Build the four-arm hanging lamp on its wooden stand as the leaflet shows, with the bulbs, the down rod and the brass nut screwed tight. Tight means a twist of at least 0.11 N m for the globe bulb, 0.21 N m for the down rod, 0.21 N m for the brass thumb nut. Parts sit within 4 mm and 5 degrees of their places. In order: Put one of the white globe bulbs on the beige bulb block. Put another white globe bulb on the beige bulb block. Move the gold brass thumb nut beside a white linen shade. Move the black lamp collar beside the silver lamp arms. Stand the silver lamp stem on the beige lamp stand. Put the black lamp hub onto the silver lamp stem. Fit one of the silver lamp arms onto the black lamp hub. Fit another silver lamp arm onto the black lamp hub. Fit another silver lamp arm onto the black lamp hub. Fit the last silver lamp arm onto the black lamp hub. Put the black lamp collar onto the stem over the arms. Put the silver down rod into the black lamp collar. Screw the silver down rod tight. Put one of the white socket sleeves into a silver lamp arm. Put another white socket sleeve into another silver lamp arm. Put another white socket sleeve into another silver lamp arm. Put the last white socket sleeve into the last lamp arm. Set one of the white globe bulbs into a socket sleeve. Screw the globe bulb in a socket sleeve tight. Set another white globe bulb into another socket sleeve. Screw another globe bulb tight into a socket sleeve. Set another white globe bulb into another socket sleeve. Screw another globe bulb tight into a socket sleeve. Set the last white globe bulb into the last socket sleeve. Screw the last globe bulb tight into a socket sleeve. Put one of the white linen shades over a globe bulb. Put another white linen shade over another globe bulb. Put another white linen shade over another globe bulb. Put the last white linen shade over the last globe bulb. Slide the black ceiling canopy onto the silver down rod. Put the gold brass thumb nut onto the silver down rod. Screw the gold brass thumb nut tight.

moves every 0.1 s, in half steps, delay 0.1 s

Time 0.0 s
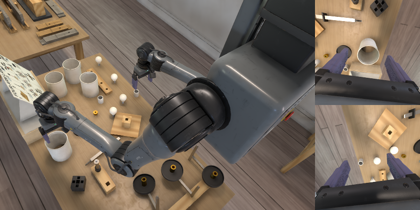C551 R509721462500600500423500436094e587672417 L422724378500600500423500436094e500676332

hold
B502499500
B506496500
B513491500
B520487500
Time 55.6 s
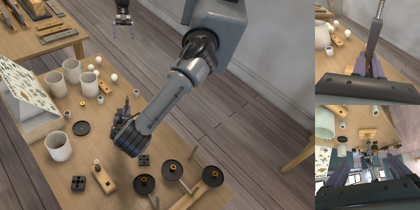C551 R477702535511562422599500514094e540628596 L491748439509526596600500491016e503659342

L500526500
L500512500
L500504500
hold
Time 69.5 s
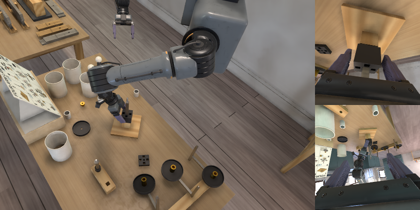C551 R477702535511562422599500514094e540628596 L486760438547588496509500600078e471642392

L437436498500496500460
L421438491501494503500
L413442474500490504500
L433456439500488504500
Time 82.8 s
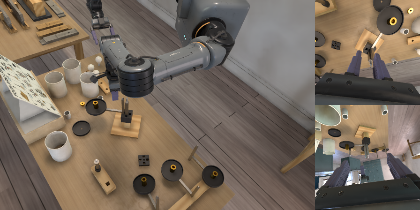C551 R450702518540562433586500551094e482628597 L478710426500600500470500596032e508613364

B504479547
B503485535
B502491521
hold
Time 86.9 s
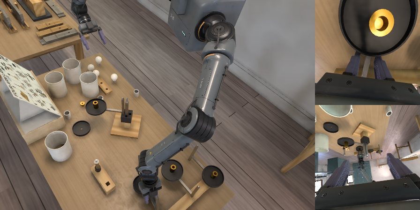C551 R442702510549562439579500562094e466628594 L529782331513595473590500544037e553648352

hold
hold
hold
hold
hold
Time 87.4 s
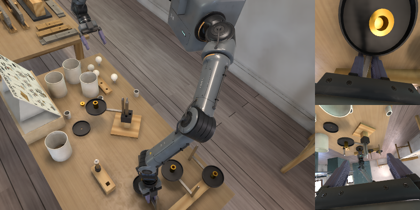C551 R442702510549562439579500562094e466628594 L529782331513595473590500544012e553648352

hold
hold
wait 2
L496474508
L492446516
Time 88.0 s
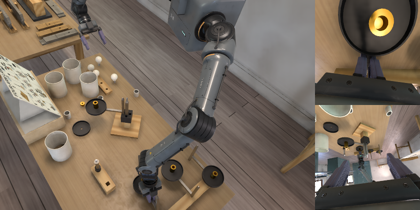C551 R442702510549562439579500562094e466628594 L529780332513595473590500544012e554646351

L489434515
L490436520500494500500
L484446536503476500500
L475456550504458502500
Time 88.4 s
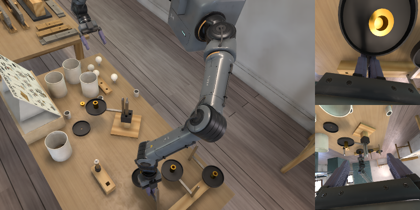C551 R442702510549562438579500562094e466628594 L527766337514596475586500551012e558638347

L468466562505444504500
L466472569505434504500
L466474569506432505500
L465474567505432507500
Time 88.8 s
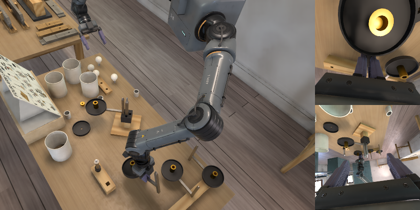C551 R442702510549562439579500562094e466628594 L519759352520597487554501584012e555638348

L465474567503432508500
L463474568503432508500
L463474568503432508500e490498503
L462474567501432509500
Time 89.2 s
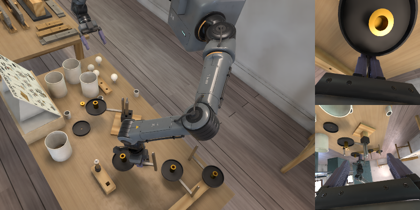C551 R442702510549562439579500562094e466627594 L512754367518598499504500600012e553639349

L462474567499432508500
L462474567499430508500
L461472565497432507500
L462474564496432508500
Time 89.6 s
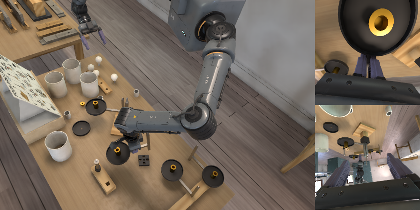C551 R442702510549562439579500562094e466627594 L503748382511599505453501588012e551640350

L461474565496432508500
L462474564495432506500
L461472562493432505500
L462474564493432505500e456510521
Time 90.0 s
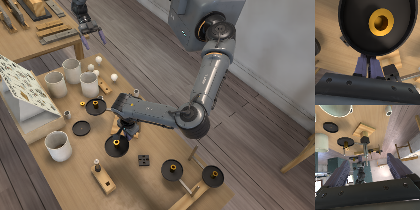C551 R442702510549562439579500562094e466627594 L495742396503600504415500553012e546643353

L463476566492432503500e445506527
L465478564494436502500e434496532
L478494562496458501500e442500532
L493512552497480500500e459512529
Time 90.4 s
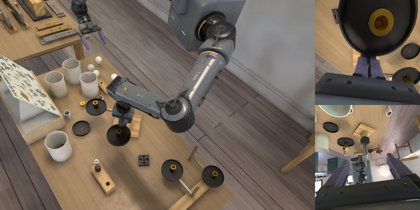C551 R442702510549562439579500562094e466627594 L488738410500600500401500513012e534643359

L501520532
L501516512
L501508502
hold
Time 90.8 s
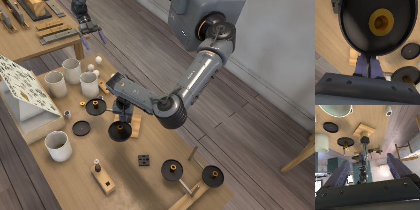C551 R442702510549562439579500562094e466627594 L488742414500600500400500510012e531646362

L500500500
hold
L499502498498498501500
L500510497
L503520498499498498500
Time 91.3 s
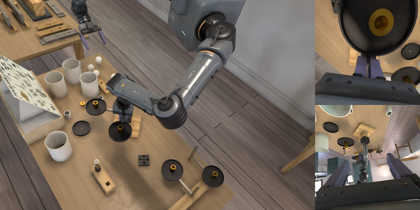C551 R442702510549562439579500562094e466627594 L488742414500600500400500509012e531647362

L502522499
L498516501
L499510498
hold
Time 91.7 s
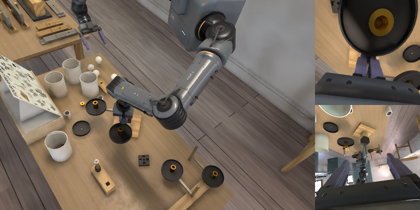C551 R442702510549562439579500562094e466627594 L488747414501600500400501508012e531649363

hold
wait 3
L499496498
hold
hold
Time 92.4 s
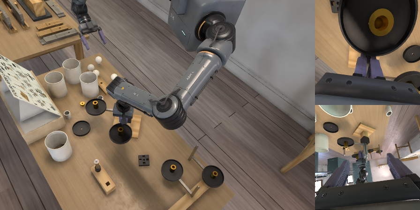C551 R442702510549562439579500562094e466627594 L488747414501600500400501508012e531648363

hold
L500526497
L500550497
L500548497
L500532497
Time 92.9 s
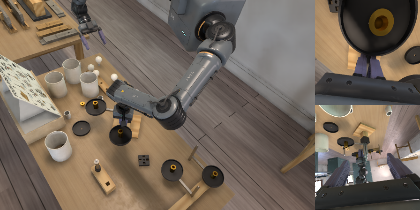C551 R442702510549562439579500562094e466627594 L489754414501600500400501508012e531652365

L500514497
L499504498
hold
hold
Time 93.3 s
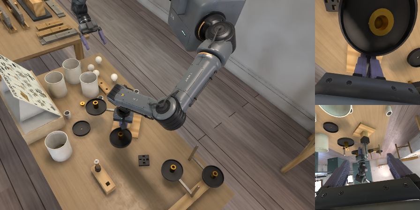C551 R442702510549562439579500562094e466627594 L489756414501600500400501509012e531653365

L499502498498498501520
hold
hold
hold
hold
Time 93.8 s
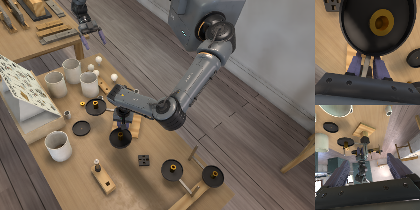C551 R442702510549562439579500562094e466627594 L488757414501600500400501508032e531653365

hold
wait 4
L501500502
hold
hold
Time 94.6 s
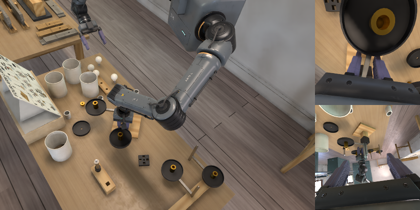C551 R442702510549562439579500562094e466627594 L489757414501600499400501508032e531653365

hold
L502470499500502500500
L510440493499508498505
L537442466499528498500
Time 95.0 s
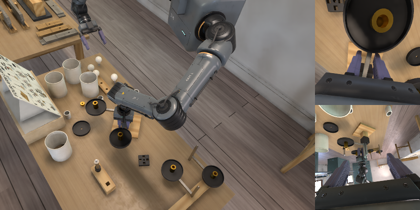C551 R442702510549562439579500562094e466627594 L490750414501600499401501510032e532650363

L570458443500550500500
L591470428500564500500e589450436
L596476421502568499500
L595484420502568499500
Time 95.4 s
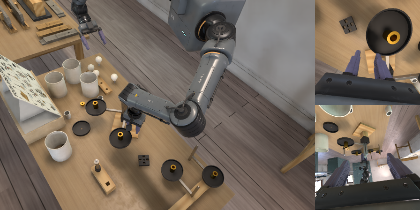C551 R442702510549562438579500562094e466627594 L507742399500600499415501552037e550640350

L598492420502568499500
L601498421502570499500
L599500419502570499500
L598500420500570500500
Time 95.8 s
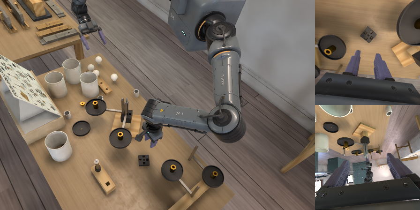C551 R442702510549562438579500562094e466627594 L529741381501600500452501588037e578631344

L598500420500570500500
L597500418500570500500
L597504418499572498500
L593518424499576498500
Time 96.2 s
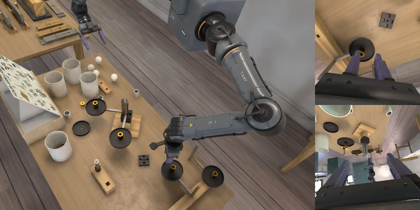C551 R442702510549562438579500562094e466627594 L550741363501600499504501600037e602621347

L586538431502580499500
L565564446502582499500
L545584460500582500500
L524586478500568500500
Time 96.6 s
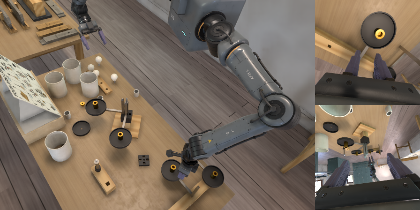C551 R442702510549562439579500562094e466627594 L565755350501600499561500579037e604621348

L511572492500548500500
L503542498498526501500
hold
hold
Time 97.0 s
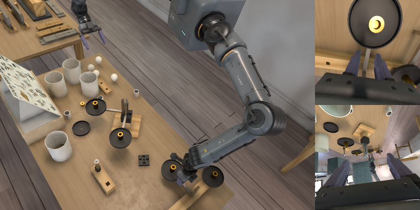C551 R442702510549562439579500562094e466627594 L566765349501600499577500563037e598627346

hold
L500520500
L503542498499498498500
L503548500e462528495
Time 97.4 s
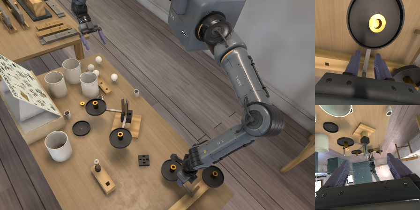C551 R442702510549562439579500562094e466627594 L567769349501600498577500564037e595630346

L500540500
L499522498
hold
hold
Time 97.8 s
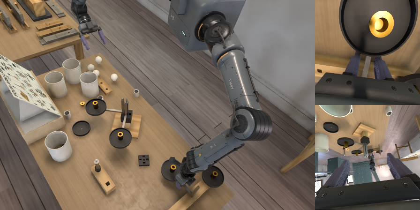C551 R442702510549562439579500562094e466627594 L567775349501600498577500564037e591634346

L499498498500500500464
hold
hold
hold
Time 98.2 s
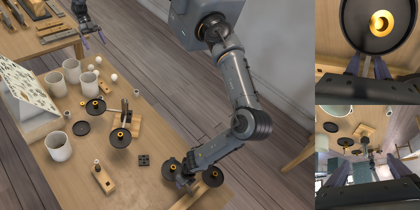C551 R442702510549562439579500562094e466627594 L567775349501600498577500564021e591634346

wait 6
L499500498
hold
hold
L499474498
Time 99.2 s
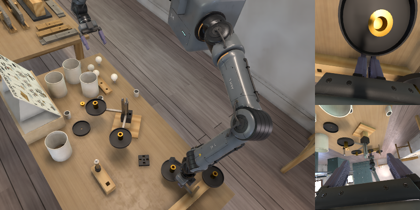C551 R442702510549562439579500562094e466627594 L567775349502600498577500564012e591634346

L499446498
L497434500
L496436505
L487444529500506500500
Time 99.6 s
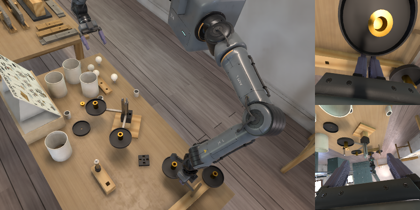C551 R442702510549562438579500562094e466627594 L566762349501600498577500564012e600625347

L476458559503510500500
L462470588503514500500
L454476607500518500500
L452478615500518500500
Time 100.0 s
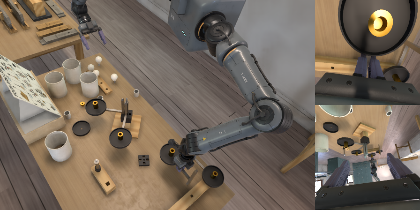C551 R442702510549562439579500562094e466627594 L559754367501600498583500556012e600625347

L451478617500518500500
L451478614502520499500e427536488
L451478614503520500500e408542495
L451478614501518502500
